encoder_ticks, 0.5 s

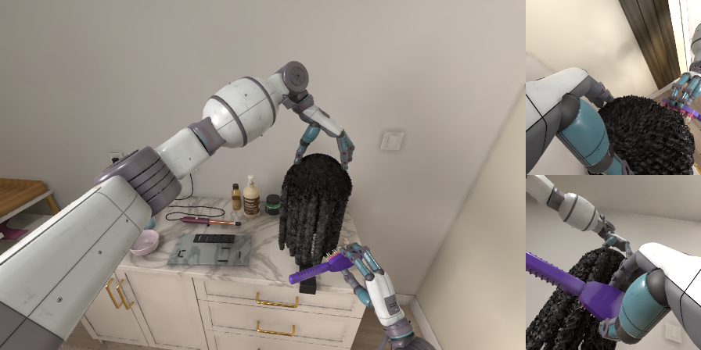R joints 17 50 -38 108 56 43 -15, 624 -190 217, 87 47 -11, 10 4 99, 53, tips 20 20 153, 31 93 155, 6 94 154. L joints 97 12 -61 63 96 -85 -41, 783 -109 462, 0 1 -100, 3 100 1, 119, tips 20 14 151, 31 -126 155, 5 -131 154. Torso joints 544. Base. Head 6 29. Camera 149 9 750, 88 9 -48, 10 -100 0
2246,2622,1614,3276,2680,2536,1882,53,20,20,153,31,93,155,6,94,154,3153,2183,1355,2768,3144,1079,1578,119,20,14,151,31,-126,155,5,-131,154,544,0,0,2048,2112,2372

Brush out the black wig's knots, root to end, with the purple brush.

2240,2620,1715,3406,2790,2465,1765,38,26,68,138,30,61,146,7,76,149,3144,2195,1353,2789,3130,1101,1608,107,25,9,152,29,-112,157,5,-131,154,543,0,0,2048,2112,2372
